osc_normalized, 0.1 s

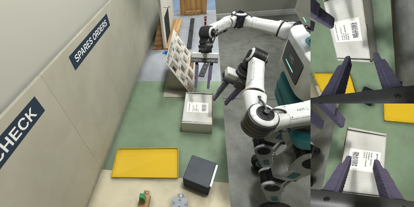R 502 -29 206, 6 50 -86, 100 -2 6, 50. L 413 63 197, 44 -1 -90, -90 2 -44, 50. Base. Camera 499 795 891, 23 -69 -69, -97 -18 -14

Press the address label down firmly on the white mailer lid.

[0.000, -0.007, 0.010, 0.000, 0.000, 0.000, 0.22, 0.000, 0.000, 0.000, 0.000, 0.000, 0.000, 0.22, 0.000, 0.000, 0.000]
